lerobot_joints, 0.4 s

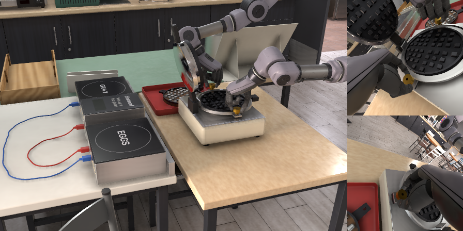R joints 38 2 38 -158 108 34, 483 -135 131, 0 0 -100, -82 57 0, 11, tips 15 28 124, 22 64 125, 5 44 73, -11 40 65, -27 38 58. L joints 3 1 91 -158 63 143, 474 99 131, -1 0 -100, -84 54 0, 11, tips 15 -27 125, 22 -64 126, 5 -43 74, -11 -40 66, -27 -37 59. Torso joints 635. Base. Camera 1026 1271 747, -23 -86 -45, -96 26 0
{"right_j1.pos": 38.3, "right_j2.pos": 1.8, "right_j3.pos": 38.3, "right_j4.pos": -157.9, "right_j5.pos": 107.6, "right_j6.pos": 34.4, "right_grip.pos": 11, "right_thumb_x.pos": 14.7, "right_thumb_y.pos": 28.0, "right_thumb_z.pos": 124.5, "right_index_x.pos": 22.0, "right_index_y.pos": 63.7, "right_index_z.pos": 124.9, "right_middle_x.pos": 5.0, "right_middle_y.pos": 43.7, "right_middle_z.pos": 73.0, "right_ring_x.pos": -11.3, "right_ring_y.pos": 40.0, "right_ring_z.pos": 65.0, "right_little_x.pos": -27.1, "right_little_y.pos": 37.6, "right_little_z.pos": 58.5, "left_j1.pos": 2.7, "left_j2.pos": 0.6, "left_j3.pos": 90.8, "left_j4.pos": -157.8, "left_j5.pos": 63.1, "left_j6.pos": 142.9, "left_grip.pos": 12, "left_thumb_x.pos": 14.5, "left_thumb_y.pos": -27.4, "left_thumb_z.pos": 124.5, "left_index_x.pos": 22.0, "left_index_y.pos": -64.1, "left_index_z.pos": 125.6, "left_middle_x.pos": 5.0, "left_middle_y.pos": -43.5, "left_middle_z.pos": 73.8, "left_ring_x.pos": -11.3, "left_ring_y.pos": -39.7, "left_ring_z.pos": 65.7, "left_little_x.pos": -27.0, "left_little_y.pos": -37.3, "left_little_z.pos": 59.4, "t1.pos": 634.7, "forward.pos": 0.0, "left.pos": 0.0, "turn_left.pos": 0.0}

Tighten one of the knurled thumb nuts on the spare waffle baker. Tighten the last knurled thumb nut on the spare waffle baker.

{"right_j1.pos": 22.0, "right_j2.pos": 7.4, "right_j3.pos": 61.5, "right_j4.pos": -136.2, "right_j5.pos": 89.2, "right_j6.pos": 80.6, "right_grip.pos": 0, "right_thumb_x.pos": 17.1, "right_thumb_y.pos": 49.6, "right_thumb_z.pos": 117.5, "right_index_x.pos": 20.0, "right_index_y.pos": 45.2, "right_index_z.pos": 118.2, "right_middle_x.pos": 5.0, "right_middle_y.pos": 43.7, "right_middle_z.pos": 68.9, "right_ring_x.pos": -11.4, "right_ring_y.pos": 40.0, "right_ring_z.pos": 60.9, "right_little_x.pos": -27.1, "right_little_y.pos": 37.5, "right_little_z.pos": 55.0, "left_j1.pos": 16.2, "left_j2.pos": 3.5, "left_j3.pos": 70.7, "left_j4.pos": -139.6, "left_j5.pos": 82.9, "left_j6.pos": 94.4, "left_grip.pos": 0, "left_thumb_x.pos": 16.6, "left_thumb_y.pos": -48.6, "left_thumb_z.pos": 118.1, "left_index_x.pos": 19.9, "left_index_y.pos": -43.7, "left_index_z.pos": 118.1, "left_middle_x.pos": 5.0, "left_middle_y.pos": -43.2, "left_middle_z.pos": 68.8, "left_ring_x.pos": -11.4, "left_ring_y.pos": -40.1, "left_ring_z.pos": 60.6, "left_little_x.pos": -27.0, "left_little_y.pos": -37.2, "left_little_z.pos": 55.7, "t1.pos": 634.8, "forward.pos": 0.1, "left.pos": 0.3, "turn_left.pos": 0.0}
